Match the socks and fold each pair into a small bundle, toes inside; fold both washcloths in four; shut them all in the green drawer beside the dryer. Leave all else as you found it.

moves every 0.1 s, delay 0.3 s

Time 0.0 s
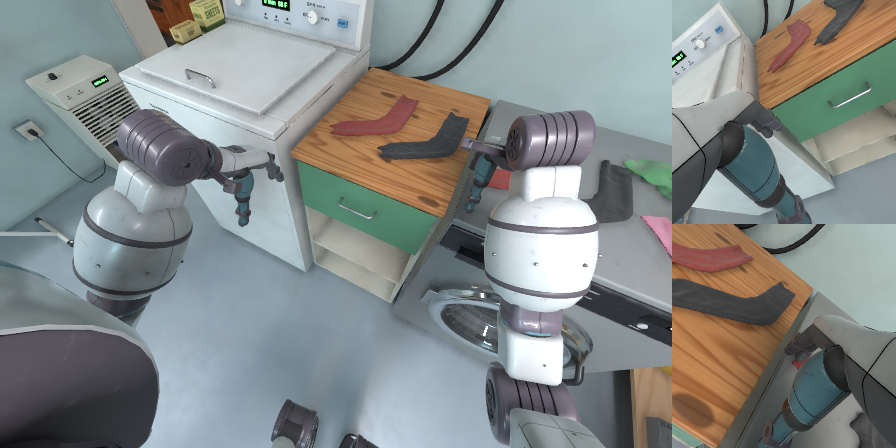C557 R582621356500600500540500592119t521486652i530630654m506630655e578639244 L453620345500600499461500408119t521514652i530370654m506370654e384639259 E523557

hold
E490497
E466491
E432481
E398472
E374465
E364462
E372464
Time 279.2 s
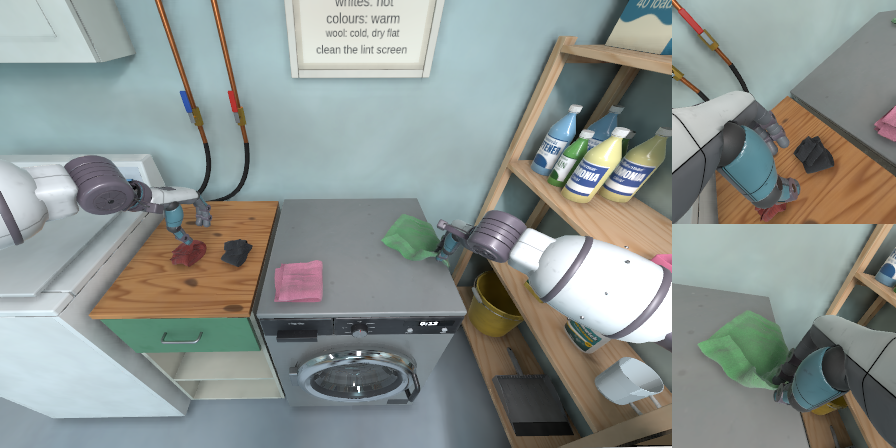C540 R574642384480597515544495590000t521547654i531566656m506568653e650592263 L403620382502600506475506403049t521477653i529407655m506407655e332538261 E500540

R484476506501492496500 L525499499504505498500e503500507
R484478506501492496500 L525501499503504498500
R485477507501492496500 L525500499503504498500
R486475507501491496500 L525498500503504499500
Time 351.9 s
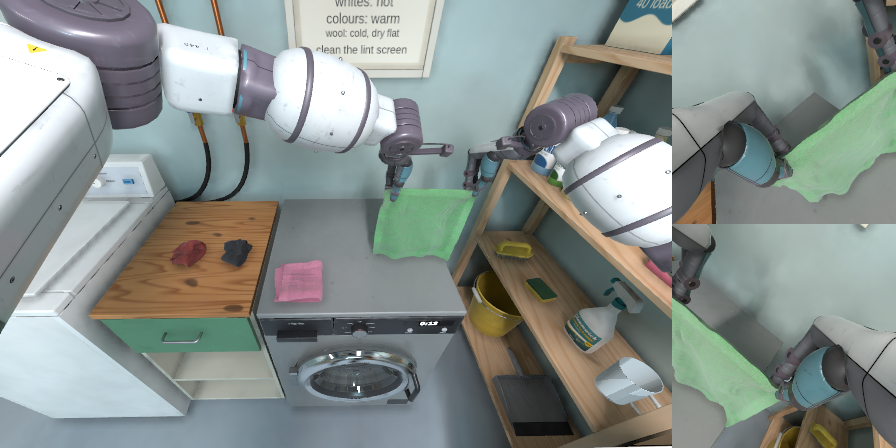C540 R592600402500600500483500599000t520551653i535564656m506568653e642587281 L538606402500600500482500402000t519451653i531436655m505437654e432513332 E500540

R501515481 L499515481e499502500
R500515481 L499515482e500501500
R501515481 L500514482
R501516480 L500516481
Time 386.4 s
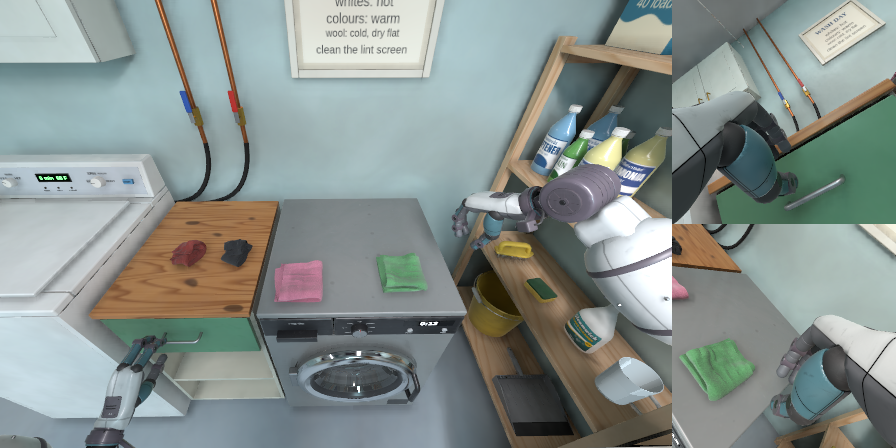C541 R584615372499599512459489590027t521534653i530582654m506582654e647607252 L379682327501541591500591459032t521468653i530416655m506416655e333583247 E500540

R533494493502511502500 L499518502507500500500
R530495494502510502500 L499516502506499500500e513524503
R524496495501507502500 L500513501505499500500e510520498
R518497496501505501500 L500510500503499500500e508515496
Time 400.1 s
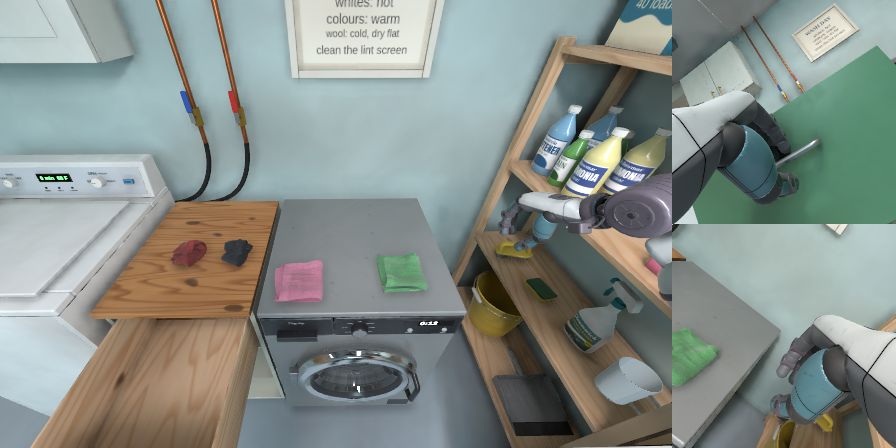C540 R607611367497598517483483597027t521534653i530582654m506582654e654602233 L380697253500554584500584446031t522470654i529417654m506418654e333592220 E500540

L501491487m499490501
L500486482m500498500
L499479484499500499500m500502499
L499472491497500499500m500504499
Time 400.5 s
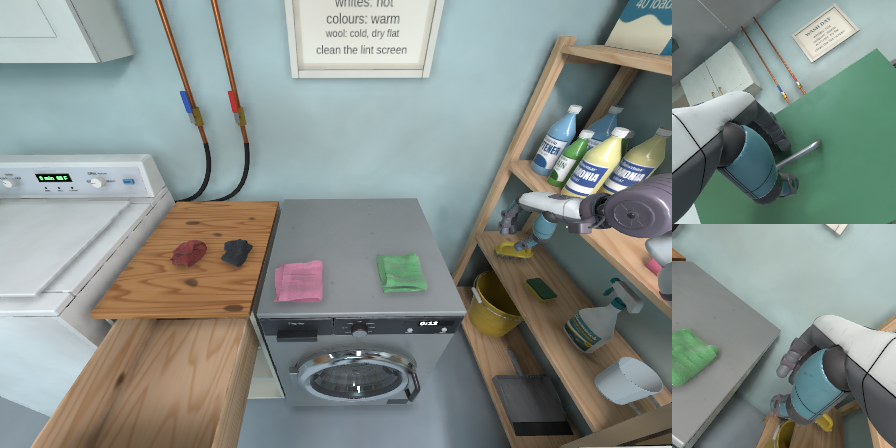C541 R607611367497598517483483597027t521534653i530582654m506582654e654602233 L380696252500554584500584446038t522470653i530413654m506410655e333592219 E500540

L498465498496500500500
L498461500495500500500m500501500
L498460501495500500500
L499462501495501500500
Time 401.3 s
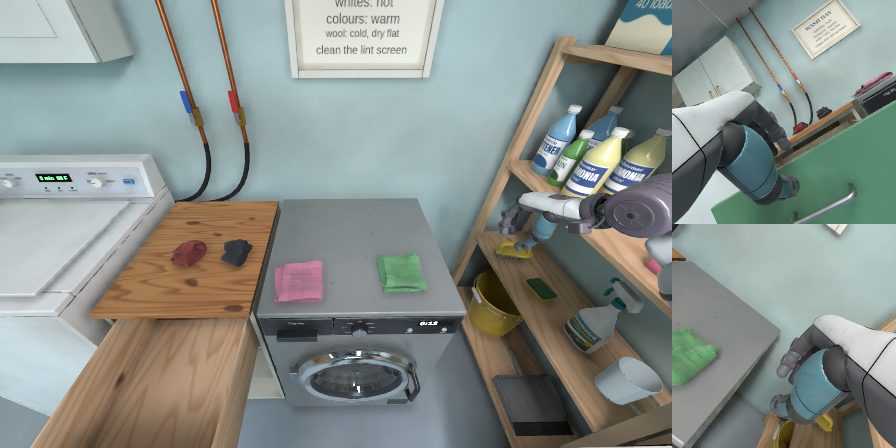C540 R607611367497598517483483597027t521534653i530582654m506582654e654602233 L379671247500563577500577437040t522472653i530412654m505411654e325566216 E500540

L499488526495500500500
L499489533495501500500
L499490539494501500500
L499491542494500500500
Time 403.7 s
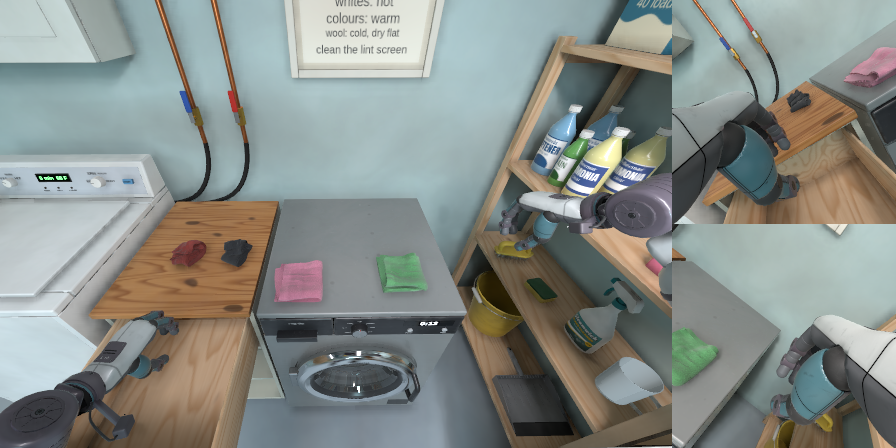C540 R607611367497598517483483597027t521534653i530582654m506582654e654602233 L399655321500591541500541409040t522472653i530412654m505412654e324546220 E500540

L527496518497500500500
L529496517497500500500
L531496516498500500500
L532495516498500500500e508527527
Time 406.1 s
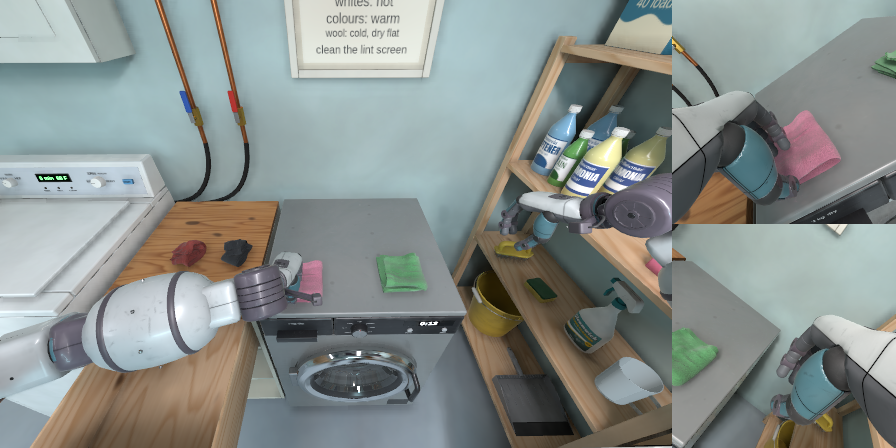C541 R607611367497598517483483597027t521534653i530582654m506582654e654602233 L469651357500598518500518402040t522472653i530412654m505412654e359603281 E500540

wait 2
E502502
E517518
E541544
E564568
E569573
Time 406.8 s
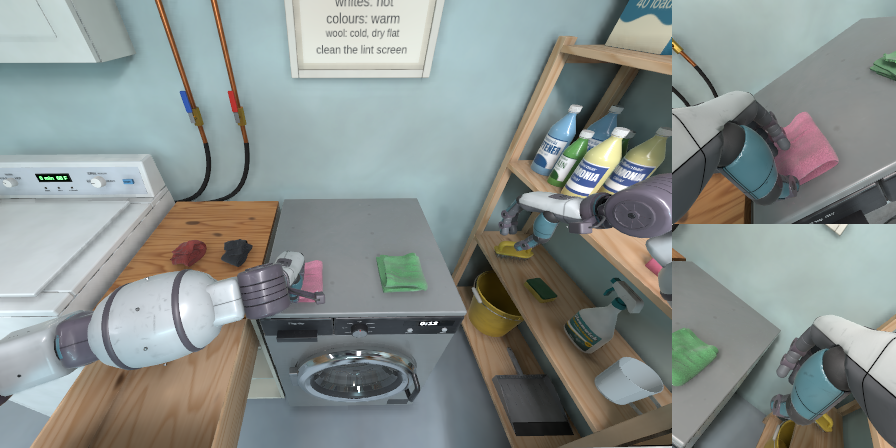C541 R607611367497598517483483597027t521534653i530582654m506582654e654602233 L470651358500599517500517401040t522472653i530412654m505412654e360603282 E500540

E552555
hold
hold
hold
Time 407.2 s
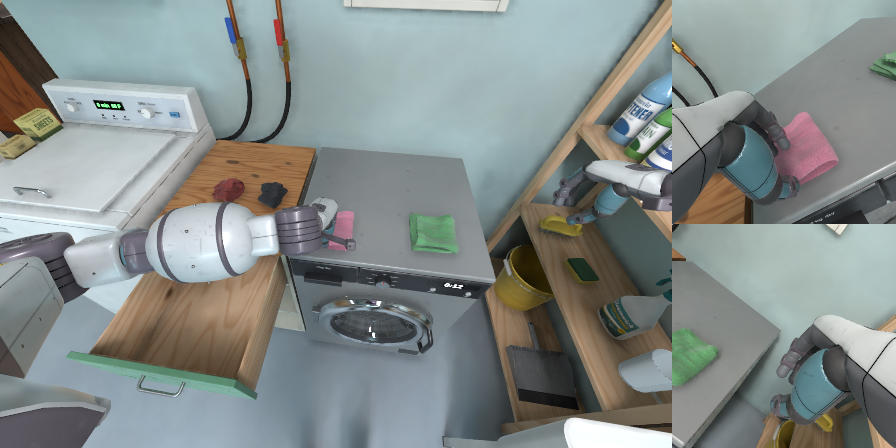C552 R632606344501598517502483598027t521534653i530582654m506582654e652597204 L496646362503599517481517403040t522472653i530412654m505412654e374599310 E511552

hold
hold
hold
L501503501t500502500i500498500m500498500
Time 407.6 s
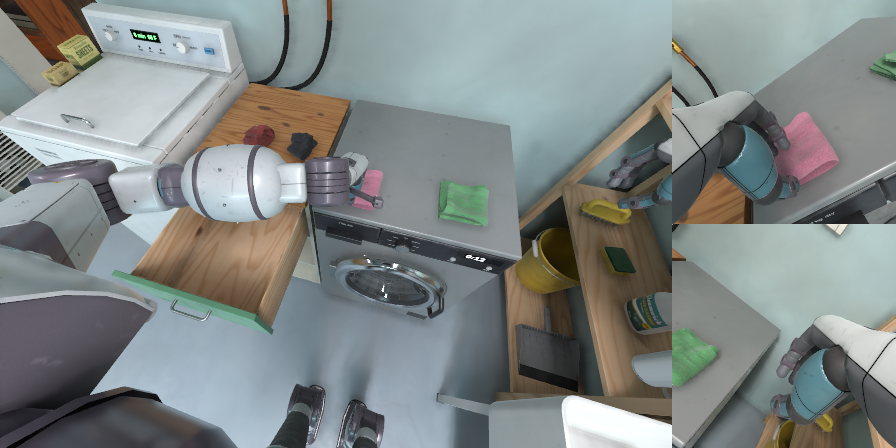C559 R643604331502598517512483598027t521534653i530582654m506582654e649595190 L509644363505599516471517406040t522472653i530412654m505412654e382597323 E517558

L502506502499500500500t500505500i500495500m500495500
L503511504498500500500t500507500i500493500m500493500
L503513505498500500500
L503515505498500501500
L503514505498500501500e505501503
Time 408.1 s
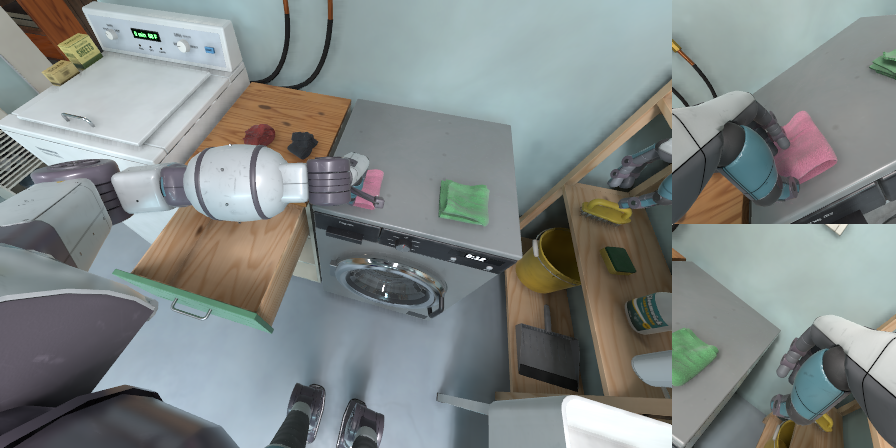C559 R643604331502598517512483598027t521534653i530582654m506582654e649595190 L510646363505599516471516406046t521475653i530409654m505408654e383597323 E517558

L503511505498500500500
L503508504
L501505502499500500500
hold
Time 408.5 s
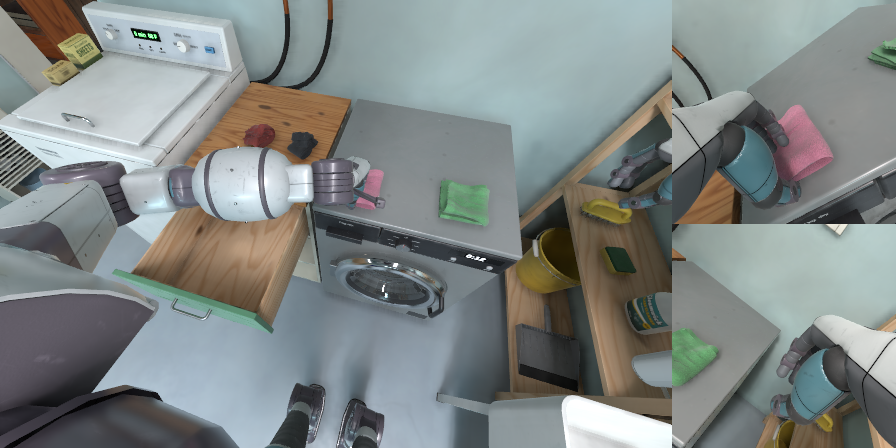C559 R643604331502598517512483598027t521534653i530582654m506582654e649595190 L511651365504599513471513405054t521479653i530405654m505404654e385599324 E517558

hold
hold
hold
L500502500
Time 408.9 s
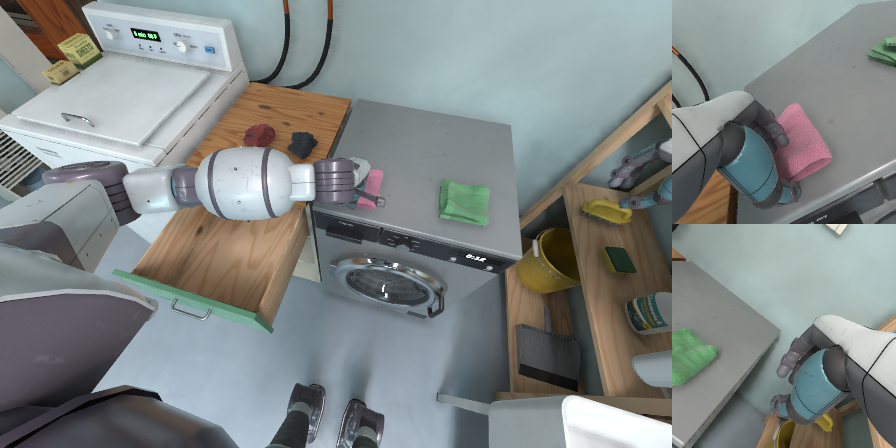C559 R643604331502598517512483598027t521534653i530582654m506582654e649595190 L512653366504599511471512405054t521479653i530405654m505404654e385599324 E517558

L500504500
L500505500
L500505500
L500505500
L500505500
hold
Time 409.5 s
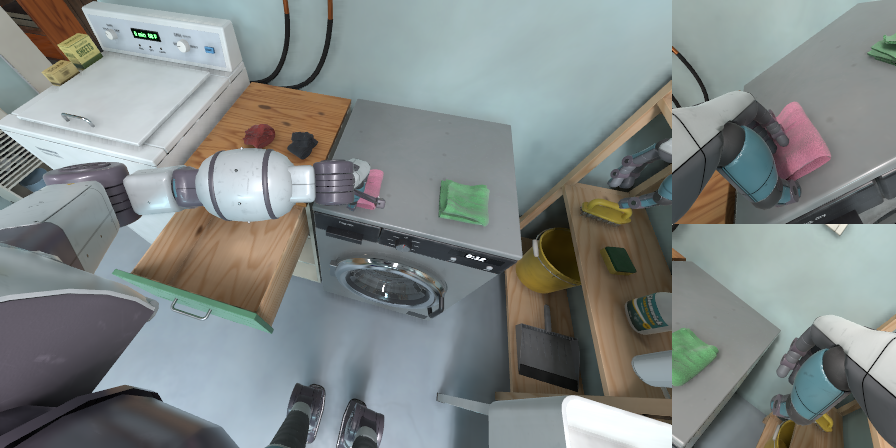C559 R643604331502598517512483598027t521534653i530582654m506582654e649595190 L512654366504599511471512405054t521479653i530405654m505404654e385599324 E517558

L500502500
Lm501501500
hold
hold
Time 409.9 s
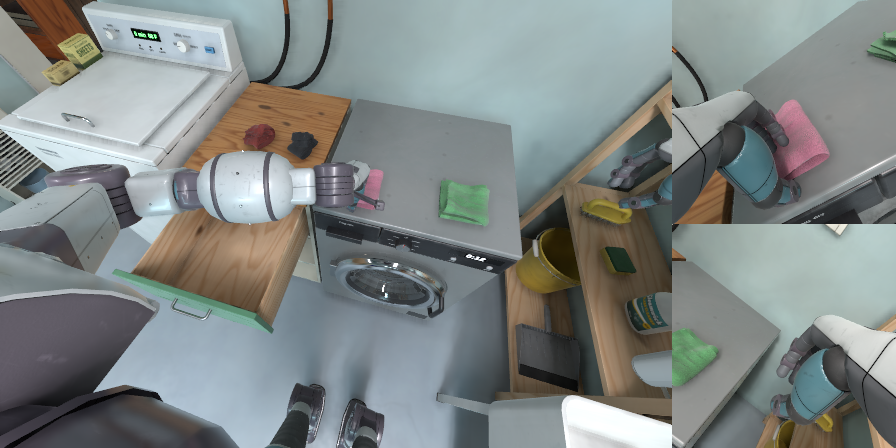C559 R643604331502598517512483598027t521534653i530582654m506582654e649595190 L512656366504599512471512405054t521479653i530405654m505404654e386600323 E517558

L500502500
L500503500
hold
Li499500501
Lm500500501
hold
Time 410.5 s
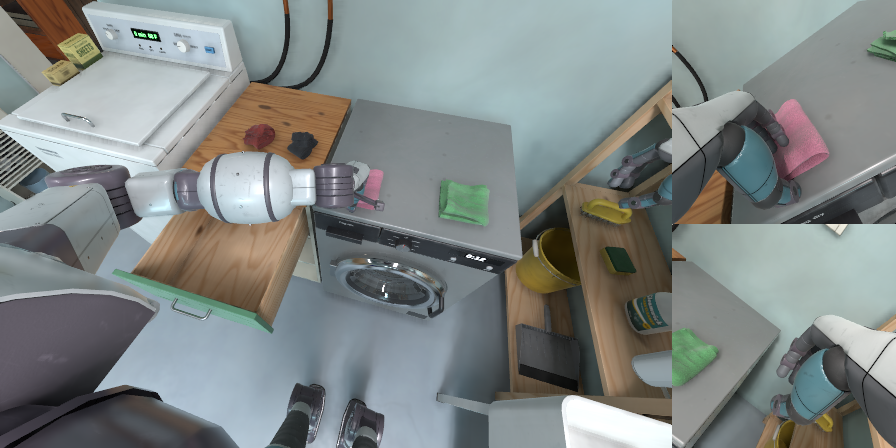C559 R643604331502598517512483598027t521534653i530582654m506582654e649595190 L512656366504599512471512405054t521480653i530405654m506405654e386600323 E517558

Lm499500501
L500502499
L499502497i500500499
L498502494
L497502492i501501499m500501499
L497502489
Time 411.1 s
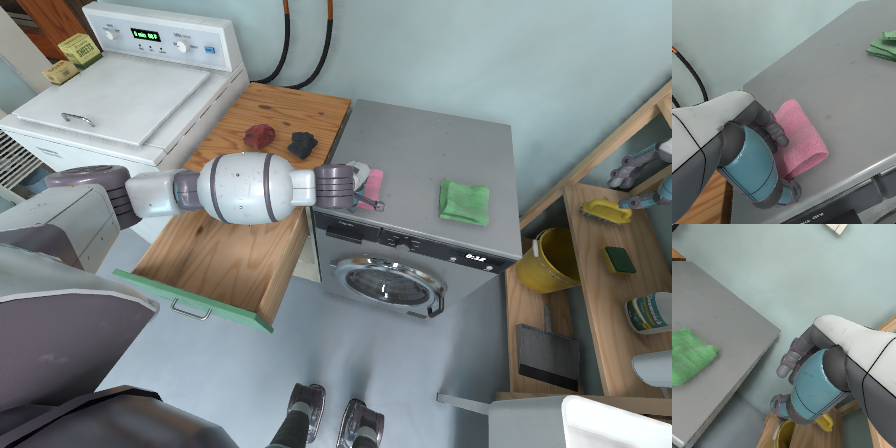C559 R643604331502598517512483598027t521534653i530582654m506582654e649595190 L512656366504599512471513405054t521480653i529405655m505404655e386600323 E517558

L496501486
L496501484m501501500
L495502484501500500500e494500496
L495503483503500499500
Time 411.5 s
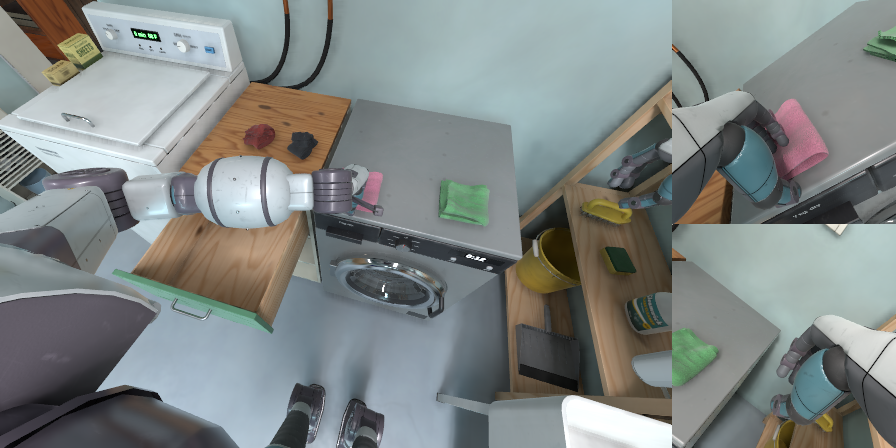C559 R643604331502598517512483598027t521534653i530582654m506582654e649595190 L511656362504599512471513405055t521480653i530404654m505404654e384601322 E517558

L495504483505500499500i500501500m500502500
L495505483507500498500
L494506483509500497500
L494507483511500496500
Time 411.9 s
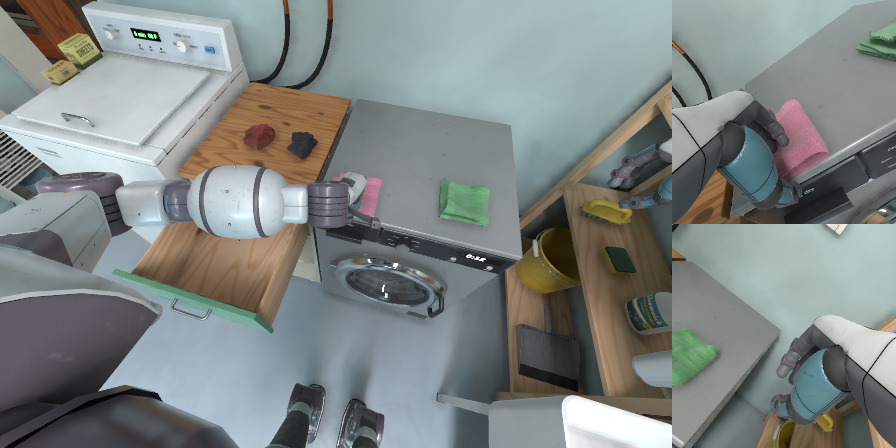C559 R643604331502598517512483598027t521534653i530582654m506582654e649595190 L509656356505599515471516406055t521480653i530404654m506404654e382601320 E517558

L495507485514500496500i500502501
L497508487516500495500e493513483
L497509489517500495500e494512483
L498509492517500495500
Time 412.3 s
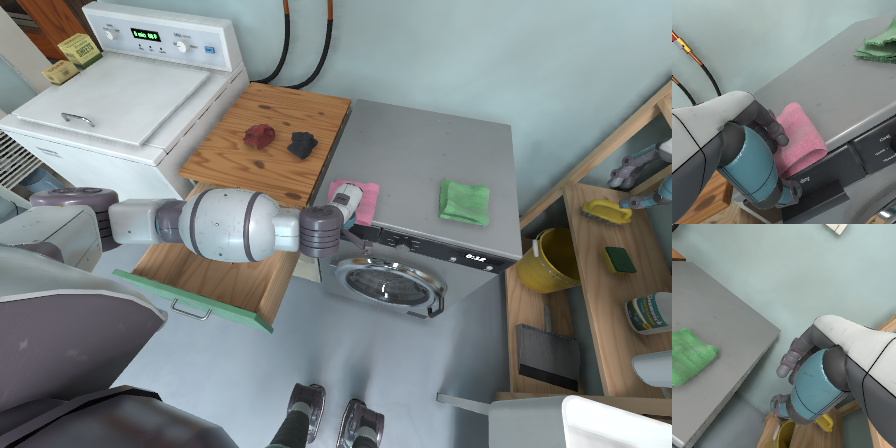C559 R643604331502598517512483598027t521534653i530582654m506582654e649595190 L507658351509595529472530409055t521480653i530404654m506405654e378605314 E517558

L498508494517500495500
L499509495516500495500i499502499
L499508497515500495500
L500507499514500496500e502510491
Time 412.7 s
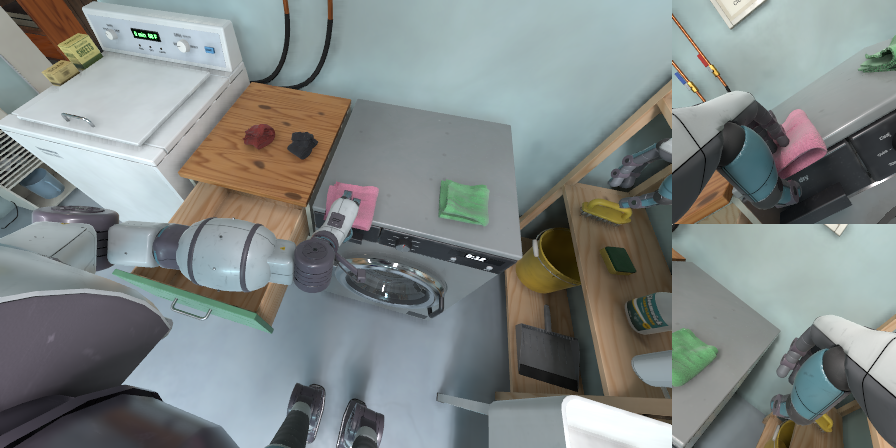C559 R643604331502598517512483598027t521534653i530582654m506582654e649595190 L506660348515585550475552419054t521480653i530405655m506405655e376610307 E517558

L500506500513500496500e503509494
L500505501511500496500i500501500e504507495
L500504501508500497500
L501501501505500498500
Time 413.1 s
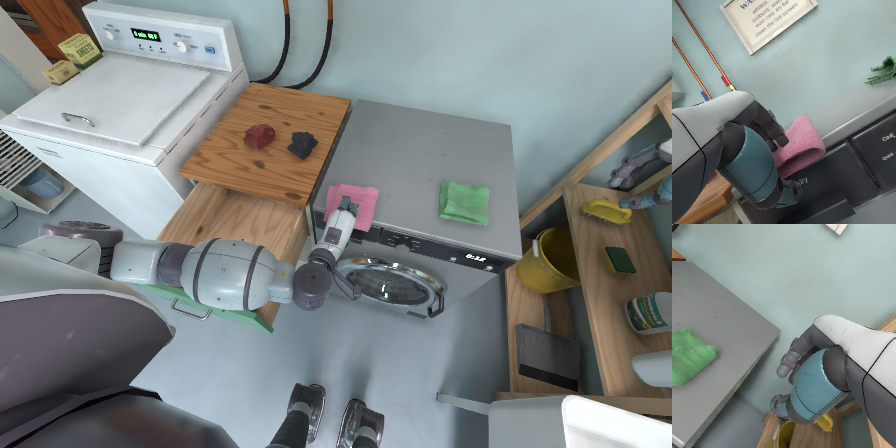C559 R643604331502598517512483598027t521534653i530582654m506582654e649595190 L506662348520572566478569431054t521480653i529406654m506405655e376615302 E517558

hold
Li501500500
hold
L500501500
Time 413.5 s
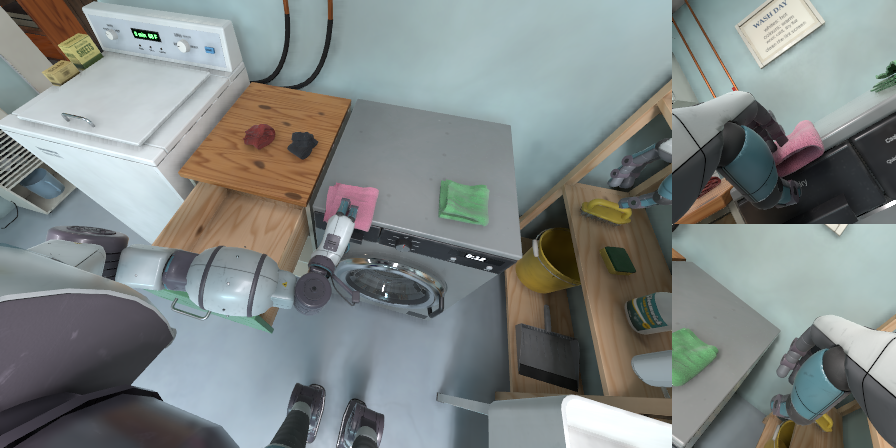C559 R643604331502598517512483598027t521534653i530582654m506582654e649595190 L506663348523564573481577439054t521480653i529406655m506405654e377617300 E517558

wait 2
L500499501t500497500i500503500m500503500
L500498501t500495500i500505500m500505500
L501497502t500495500m500505500
L501497502t500495500i500505500m500505500
L501497502t500496500i500505500m500506500
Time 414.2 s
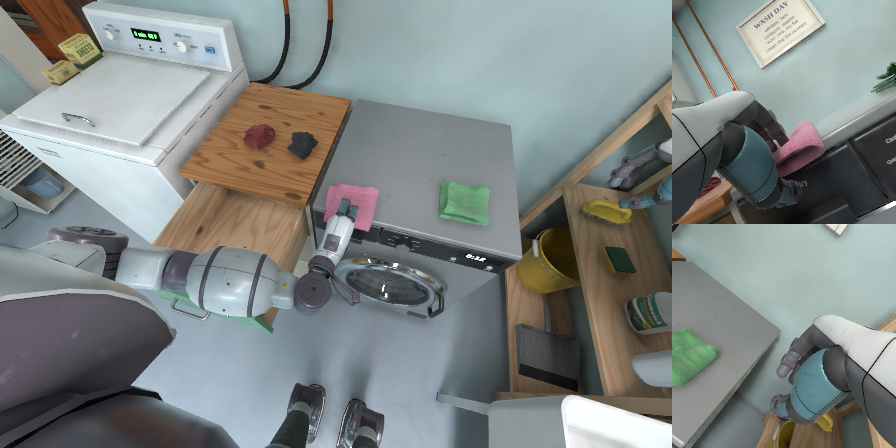C559 R643604331502598517512483598027t521534653i530582654m506582654e649595190 L506662348523564573481577439052t522478653i530406655m506406655e377617300 E517558

L500496502t500496500i500505500m500505500
L500496502t500496500i500505500m500506500
L500496502t500496500i500506500m500506500
L501497502t500496500i500506500m500506500
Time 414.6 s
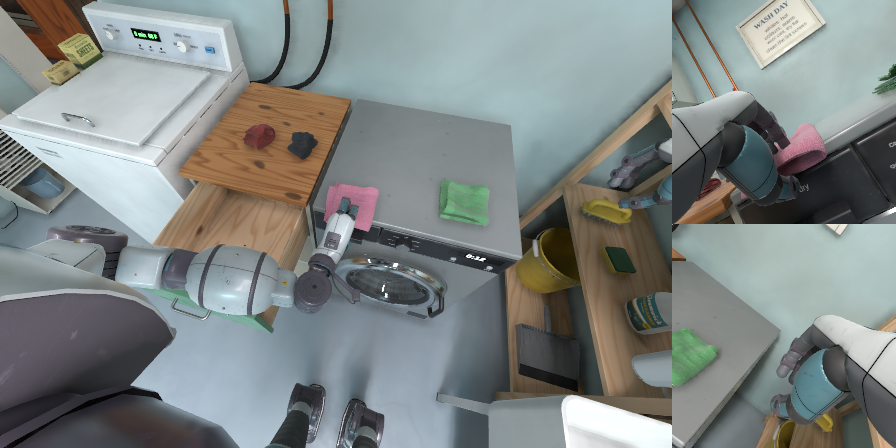C559 R643604331502598517512483598027t521534653i530582654m506582654e649595190 L507661349523564573481577438041t522473653i530412655m506412655e377617300 E517558

L501497502t500496500i500506500m500506500
L501496502t500495500i500506500m500506500
L500496501t499495500i500506500m500506500
L500496501t499495500i500506500m500507499
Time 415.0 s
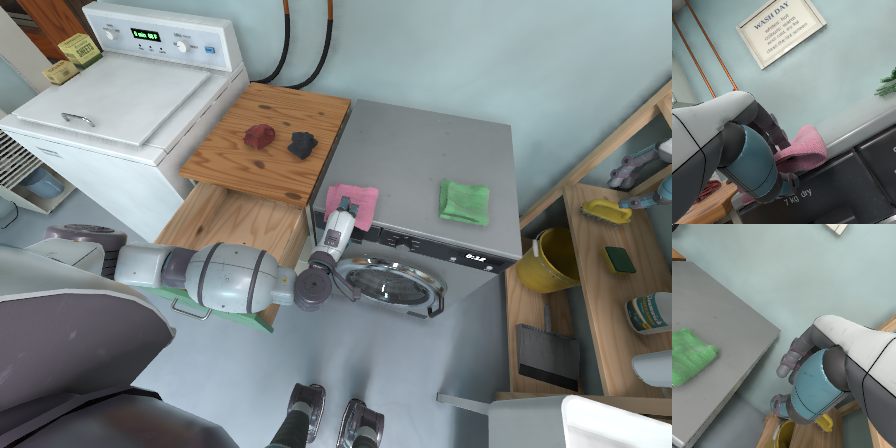C559 R643604331502598517512483598027t521534653i530582654m506582654e649595190 L507659350523564573481577438030t522469653i530418655m506418655e377617301 E517558

L500497501t500495500i500507500m500507499
L501496502t500495499i500507499m500507499
L501496502t500494500i500507500m500506500
L501496502t500494500i500507500m500506500
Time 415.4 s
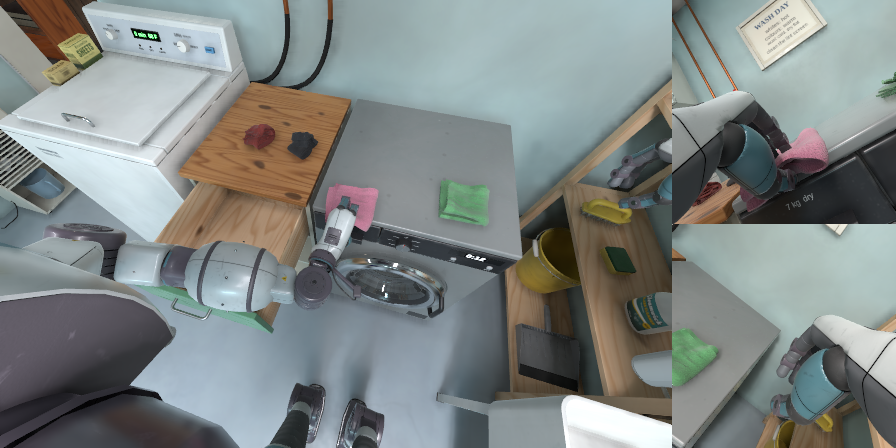C559 R643604331502598517512483598027t521534653i530582654m506582654e649595190 L507658350523564573481576438018t521464654i530424655m506425655e376616301 E517558

L500496502i500507499m500506499
L500497502t500498499i500510498m500507499
L500498502m500508499
Li499504499
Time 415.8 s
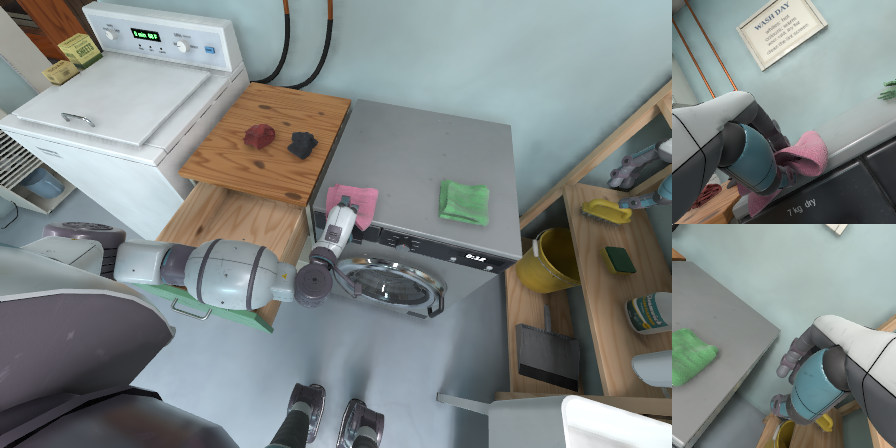C559 R643604331502598517512483598027t521534653i530582654m506582654e649595190 L507656351523564573481576438010t521461654i530429656m506430656e376616302 E517558

Lt501488498i499506498m500503498
Lt502476494i499512495m501505496
Lt503467490i499519492m501508495
Lt503467488i499521491m501511494
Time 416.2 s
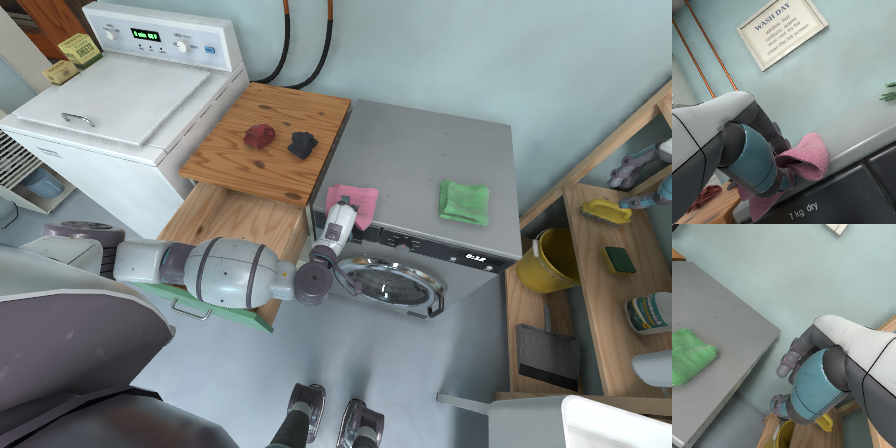C559 R643604331502598517512483598027t521534653i530582654m506582654e649595190 L507656351523564573481576438009t521464654i530433656m505436656e376615302 E517558

hold
hold
Li492517492
Li491516493
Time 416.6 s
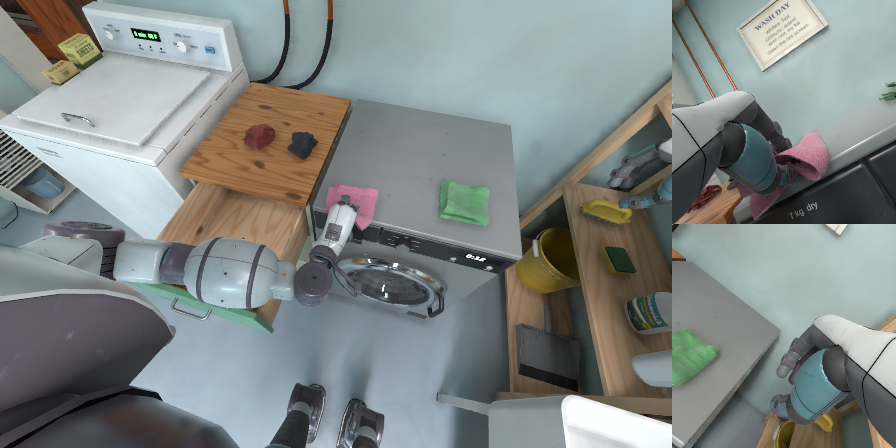C559 R643604331502598517512483598027t521534653i530582654m506582654e649595190 L507656351523564573481576438004t523459654i535435655m505434655e376615302 E517558

Li492517492
Lt503469489i496520492
hold
Li499521491
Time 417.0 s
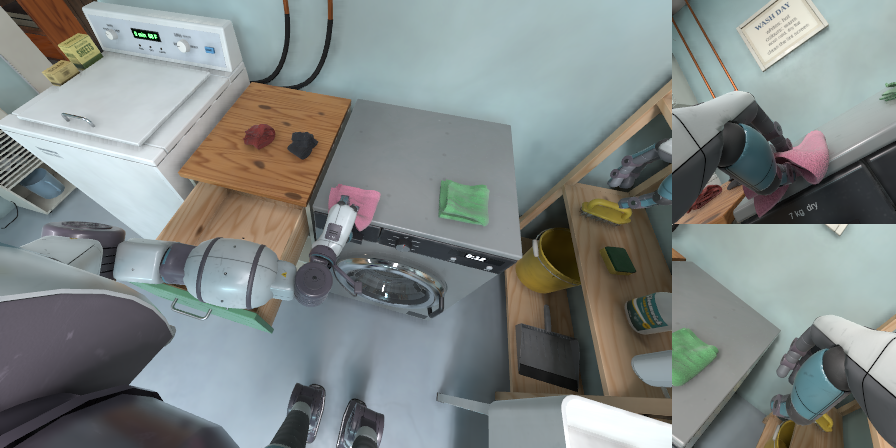C559 R643604331502598517512483598027t521534653i530582654m506582654e649595190 L507656351523564573481576438003t522459654i532435655m505435654e376615302 E517558

Lt505468488m502510495
hold
L500500501
Lm501511495
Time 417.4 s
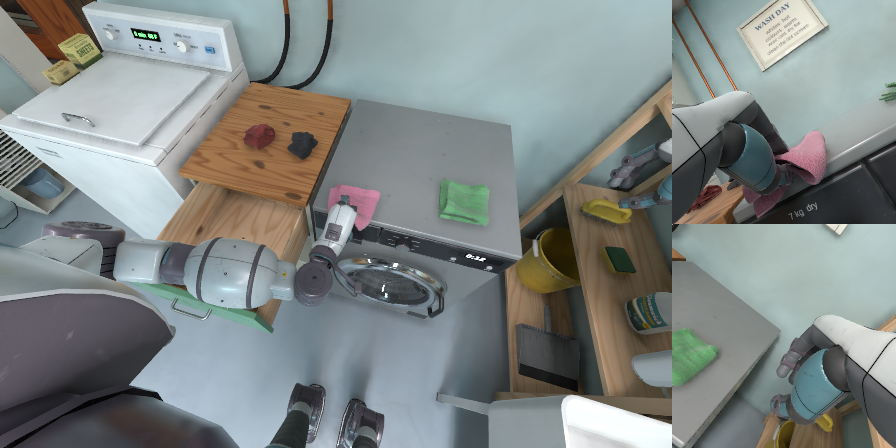C559 R643604331502598517512483598027t521534653i530582654m506582654e649595190 L507656351523564573481577438003t519459654i526435655m505435654e376615302 E517558

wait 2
L500498501499500501500t505473491i503517493m500509496
L500494501498500501500t504477493i503514495m500508497e499495506
L500488502495500501500t503480494i502513495m501507497
L500484502493500502500t502481495i500512496m501506497
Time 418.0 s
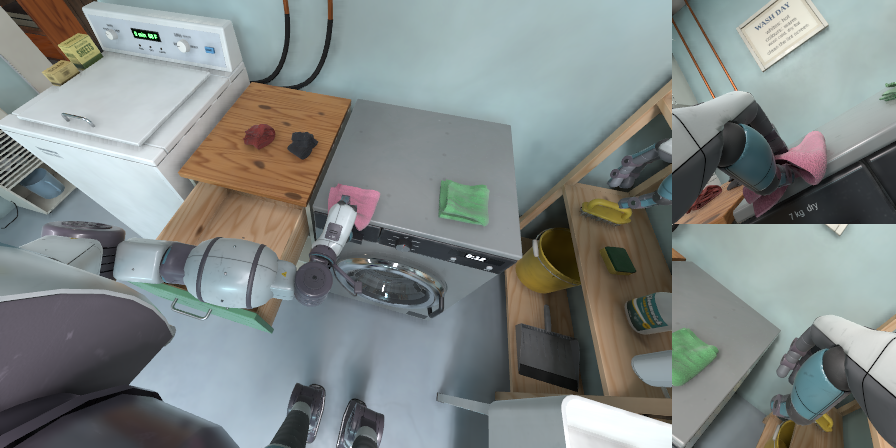C559 R643604331502598517512483598027t521534653i530582654m506582654e649595190 L507655351523565573481576438004t519459654i526435655m506435655e376615302 E517558

L500479503491500503500t502482495i500511496
L499478502490500503500t502483496i500510497m500505498
L498478502489500503500t502483496
L497479502489500503500t502484496i499509497e497483513
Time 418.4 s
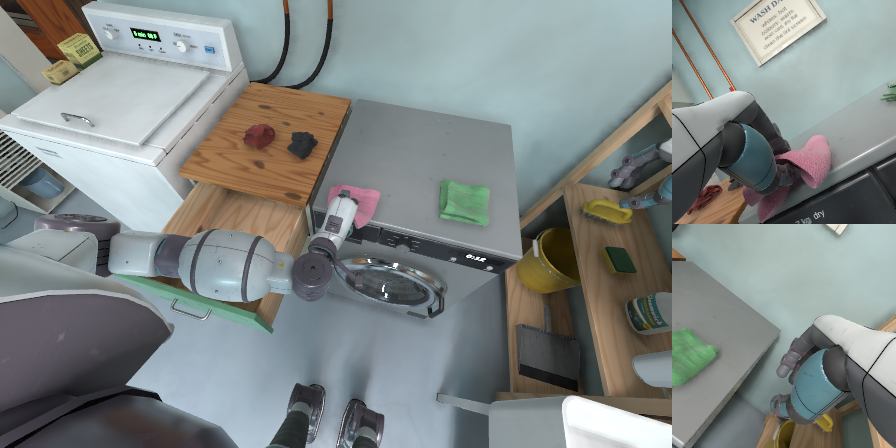C559 R643604331502598517512483598027t521534653i530582654m506582654e649595190 L507650352521570568479571433005t520461654i529435655m506435655e375613304 E517558

L497480502489500504500m501505498
L497479502489500504500
L496480501489500503500i500508497
L495480501489500503500
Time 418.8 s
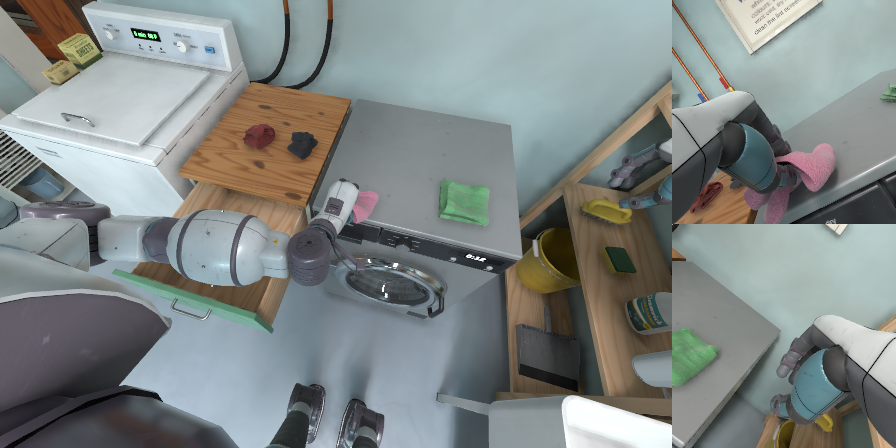C559 R643604331502598517512483598027t521534653i530582654m506582654e649595190 L506643352518580557477560423005t521462655i530436655m505436655e374607308 E517558

L494482501489500504500
L494483501489500504500e498481513
L493485502489500503500
L492487502489500503500
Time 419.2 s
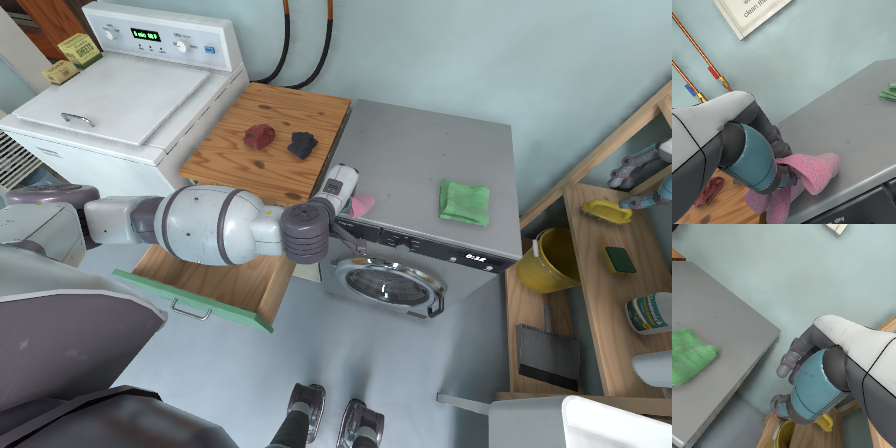C559 R643604331502598517512483598027t521534653i530582654m506582654e649595190 L504635352514589544474546415005t521463655i530438654m506437655e373601313 E517558

L492492501489500503500
L491495501489500503500
L489497502491500503500
L486498502492500503500
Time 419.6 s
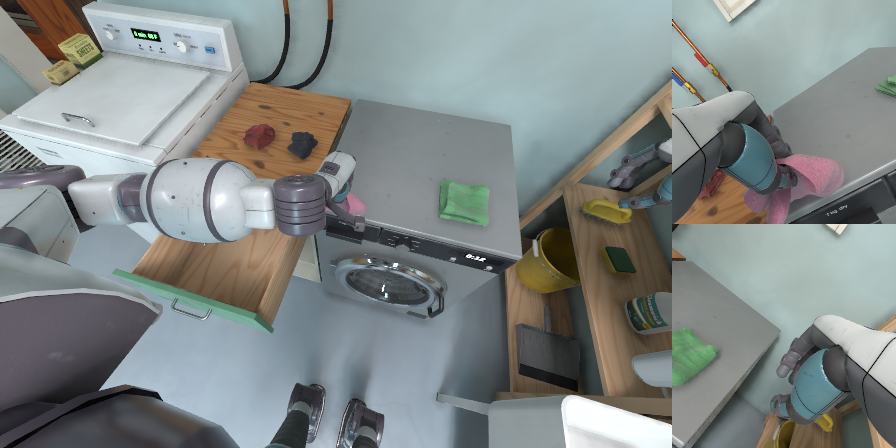C559 R643604331502598517512483598027t521534653i530582654m506582654e649595190 L501630352510595530472532410005t521464655i530439654m506437655e372594317 E517558

L483500501493500502500
L480501501494500502500
L477501501494500502500
L475501501494500502500e479479491
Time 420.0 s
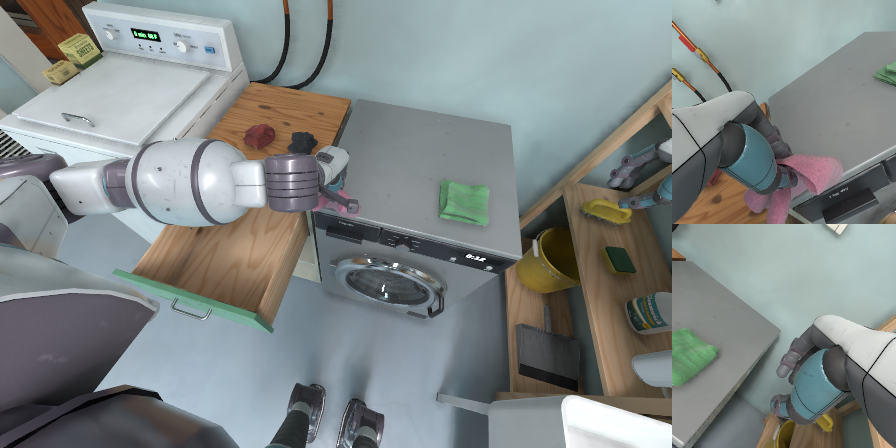C559 R643604331502598517512483598027t521534653i530582654m506582654e649595190 L496629352506598519471520406005t521464655i530439654m506437655e369589318 E517558

L473501502494500502500
L470502502494500502500
L469502502493500502500
L468503501493500502500
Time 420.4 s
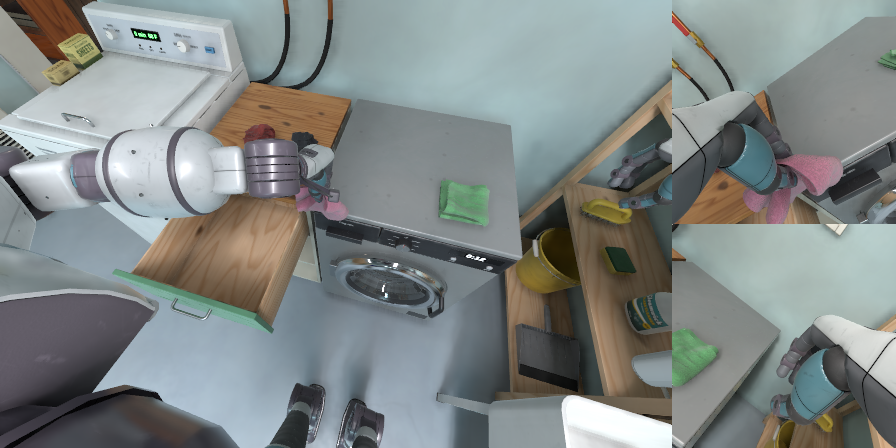C559 R643604331502598517512483598027t521534653i530582654m506582654e649595190 L487630352503599511470511405005t521464655i530440654m506438654e362582314 E517558

L467503501493500502500
L467502501494500502500
L467502501494500502500
L467503500494500502500
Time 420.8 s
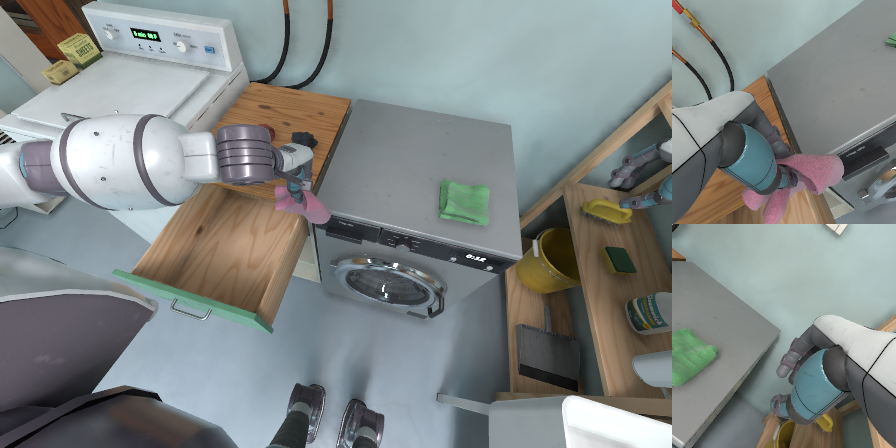C559 R643604331502598517512483598027t521534653i530582654m506582654e649595190 L474631353501600502470502405005t521464655i530440654m506438654e352573308 E517558

L467503500494500502500
L469502500493499502500
L477501500
L489501500497500501500
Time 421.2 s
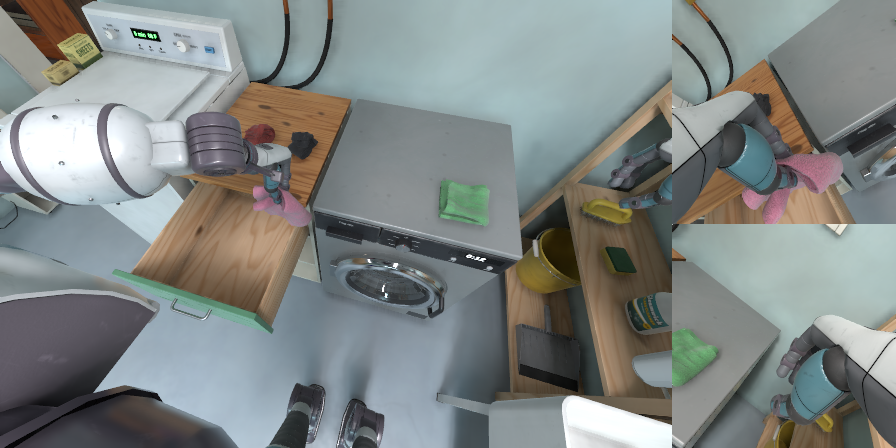C559 R643604331502598517512483598027t521534653i530582654m506582654e649595190 L461632352498600494470494405005t520464655i530440654m506438654e343564299 E517558

hold
hold
hold
hold
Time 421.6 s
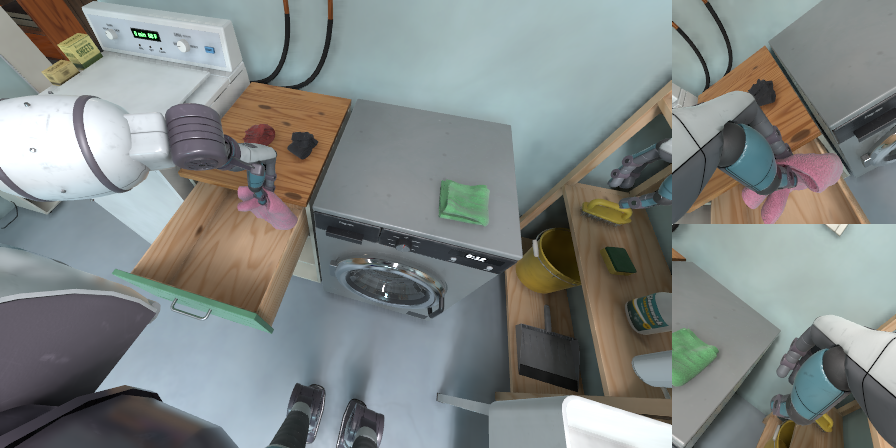C559 R643604331502598517512483598027t521534653i530582654m506582654e649595190 L453632352497599488471488405005t520464655i530440654m506438654e339557294 E517558

L489500499498500501500
L478501499496500501500
L471502498495500501500
L470502497496500501500
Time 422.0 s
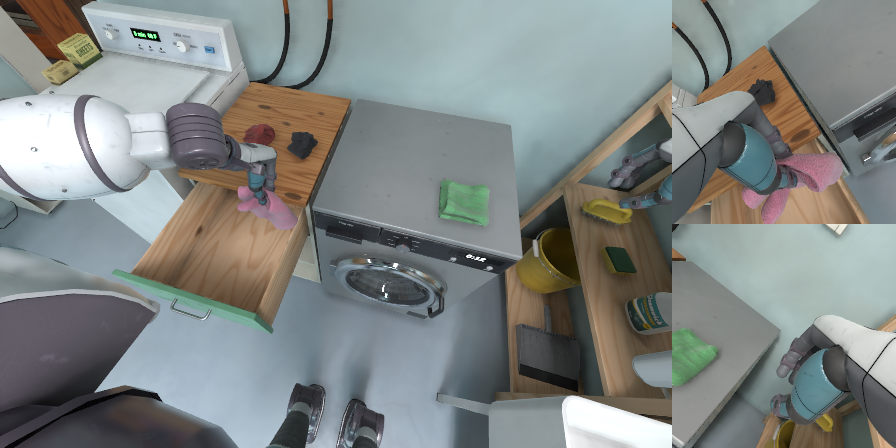C559 R643604331502598517512483598027t521534653i530582654m506582654e649595190 L453632352496599488470488405005t520464655i530440654m506438654e339557294 E517558

L470501497496500501500
L469501497496500501500
L469501496495500501500
L468502496495500502500
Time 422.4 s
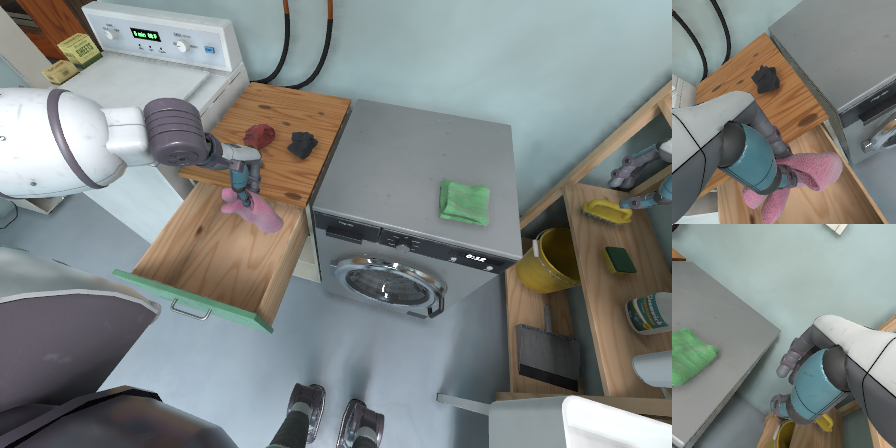C559 R643604331502598517512483598027t521534653i530582654m506582654e649595190 L442633351495598483471482406005t520464655i530440654m506438654e335550288 E517558

L469501495496500502500
L469501495496500501500
L469501495496500501500
L469501495496500502500
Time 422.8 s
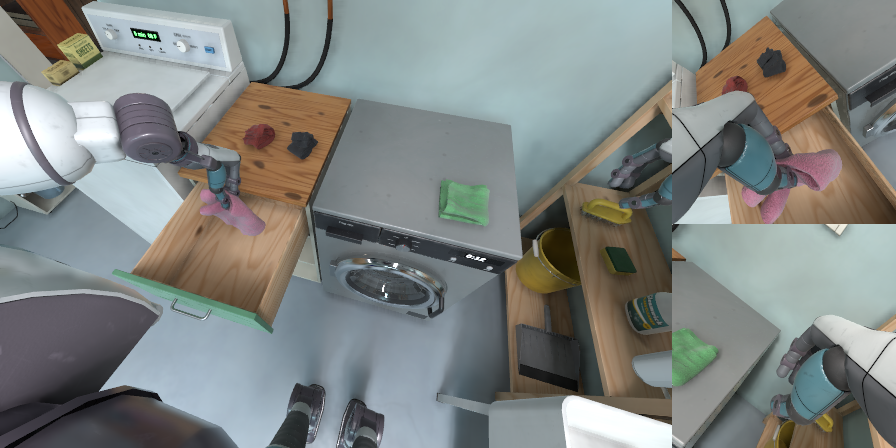C559 R643604331502598517512483598027t521534653i530582654m506582654e649595190 L429634349493597477471476407005t520464655i530440654m506438654e331542280 E517558

L470501494496500502500e496484484
L471501494495500501500e496486484
L471501494495500501500e496487484
L472502493496500501500
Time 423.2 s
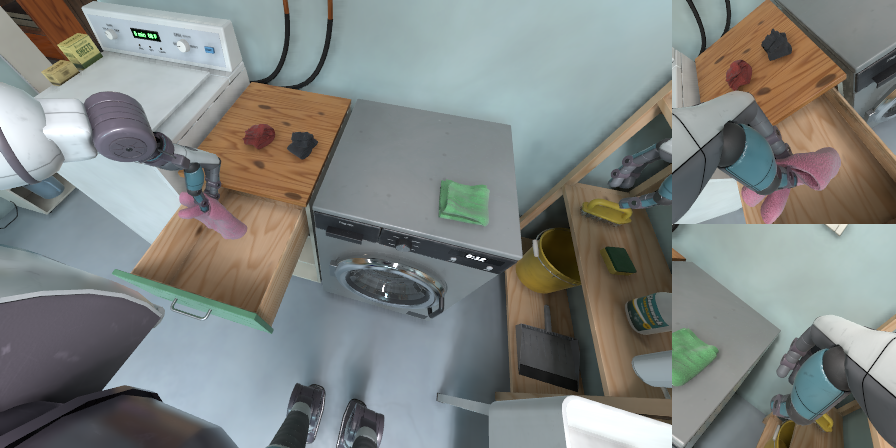C559 R643604331502598517512483598027t521534653i530582654m506582654e649595190 L417634347491596472471471409005t520464655i530440654m506438654e329533273 E517558

L474503493496500502500
L475502494496500502500
L478502493495500502500
L479502493496500502500
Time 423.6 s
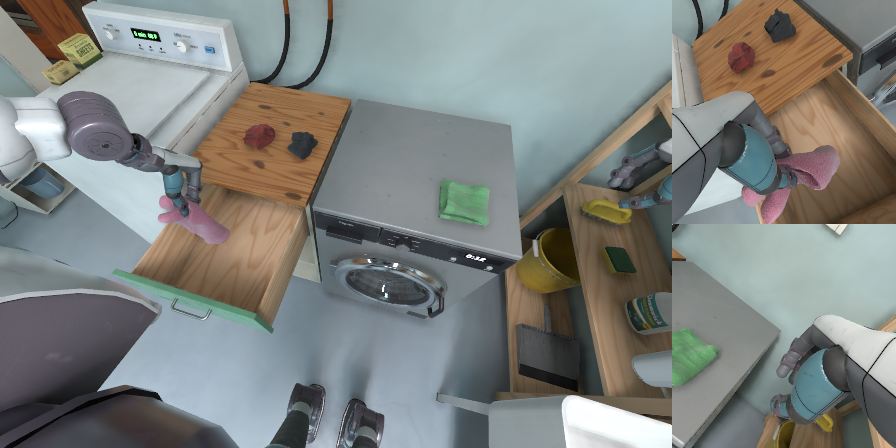C559 R643604331502598517512483598027t521534653i530582654m506582654e649595190 L405635344490594467472465411005t520464655i530440654m506438654e327528266 E517558

L481503493496500501500
L483504493496500501500
L485505493496500501500
L486507493496500502500
